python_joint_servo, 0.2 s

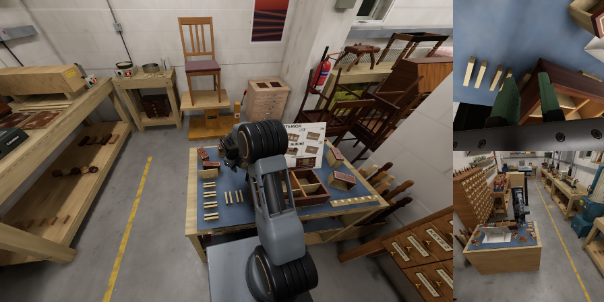R joints -5 37 100 -17 46 -19, 527 -1 919, -2 -21 -98, 59 -80 16, 26. Torso joints 531. Base. Head -11 45. Camera 20 151 1562, 70 -14 -70, -19 -98 0
arm.servo_j([-0.082, 0.641, 1.749, -0.292, 0.811, -0.333])
arm.gripper.move(0.026)
torso.move(0.531)
base.move(0.000, 0.000, 0.000)
head.move(-0.192, 0.777)

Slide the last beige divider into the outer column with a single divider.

arm.servo_j([-0.187, 0.709, 1.628, -0.331, 0.906, -0.486])
